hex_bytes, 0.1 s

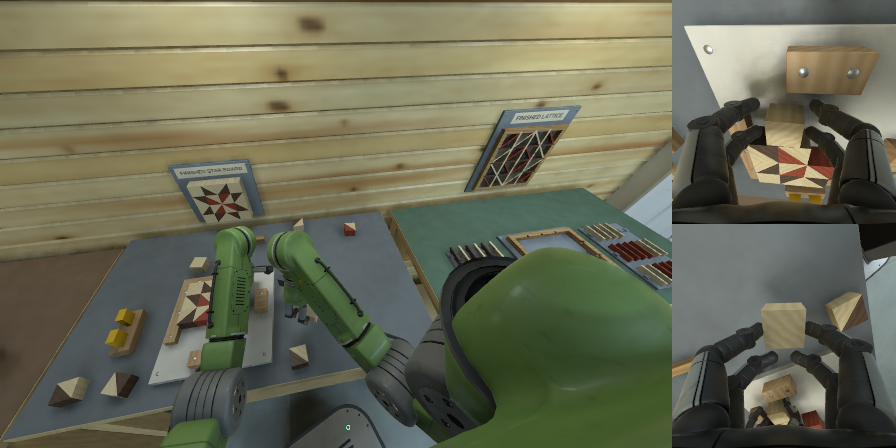R -91 613 290, 1 100 0, -24 0 -97, 40, tips 18 -27 147, 18 28 147, -18 15 143, -18 -15 143. L -298 663 369, -21 98 5, 14 8 -99, 54, tips 18 35 146, 18 -35 146, -18 -35 146, -18 35 146. Base. Camera 712, 0 70 71, 100 0 0

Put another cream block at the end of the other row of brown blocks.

800800800800800800CD18008008008008008008008008008008008007F97F77D78F27FC7D091F800800800800800800800800800800800800800800800
